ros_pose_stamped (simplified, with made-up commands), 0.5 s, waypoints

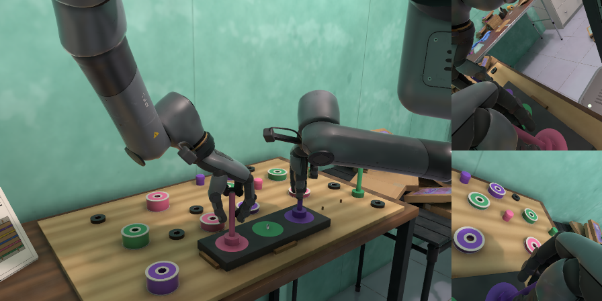R 420 -89 98, 0 -1 -100, 68 -73 0, 17, tips 17 30 124, 25 63 125, 6 63 124, -13 40 65. L 430 102 98, 1 1 -100, 39 92 1, 17, tips 17 -30 124, 25 -63 125, 6 -64 125, -13 -41 66. Camera -79 562 447, 72 -63 -31, -66 -75 0
right_pose: {position: {x: 0.4199, y: -0.0889, z: 0.0982}, orientation: {x: 0.930, y: 0.368, z: -0.002, w: 0.003}}
right_gripper: {position: 0.0172}
right_thumb: {thumb_x: 0.0170, thumb_y: 0.0295, thumb_z: 0.1241}
right_index: {index_x: 0.0250, index_y: 0.0632, index_z: 0.1248}
right_middle: {middle_x: 0.0056, middle_y: 0.0633, middle_z: 0.1241}
right_ring: {ring_x: -0.0131, ring_y: 0.0400, ring_z: 0.0649}
left_pose: {position: {x: 0.4301, y: 0.1025, z: 0.0979}, orientation: {x: 0.199, y: 0.980, z: 0.004, w: 0.004}}
left_gripper: {position: 0.0173}
left_thumb: {thumb_x: 0.0170, thumb_y: -0.0297, thumb_z: 0.1236}
left_index: {index_x: 0.0250, index_y: -0.0633, index_z: 0.1248}
left_middle: {middle_x: 0.0056, middle_y: -0.0639, middle_z: 0.1245}
left_ring: {ring_x: -0.0131, ring_y: -0.0406, ring_z: 0.0664}

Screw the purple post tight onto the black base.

right_pose: {position: {x: 0.4154, y: -0.0890, z: 0.0991}, orientation: {x: 0.566, y: 0.825, z: -0.002, w: 0.002}}
right_gripper: {position: 0.0170}
right_thumb: {thumb_x: 0.0171, thumb_y: 0.0297, thumb_z: 0.1242}
right_index: {index_x: 0.0251, index_y: 0.0631, index_z: 0.1248}
right_middle: {middle_x: 0.0056, middle_y: 0.0634, middle_z: 0.1240}
right_ring: {ring_x: -0.0133, ring_y: 0.0403, ring_z: 0.0662}
left_pose: {position: {x: 0.4287, y: 0.0985, z: 0.0990}, orientation: {x: -0.330, y: 0.944, z: 0.000, w: 0.002}}
left_gripper: {position: 0.0177}
left_thumb: {thumb_x: 0.0171, thumb_y: -0.0298, thumb_z: 0.1236}
left_index: {index_x: 0.0251, index_y: -0.0640, index_z: 0.1243}
left_middle: {middle_x: 0.0056, middle_y: -0.0638, middle_z: 0.1244}
left_ring: {ring_x: -0.0133, ring_y: -0.0406, ring_z: 0.0661}
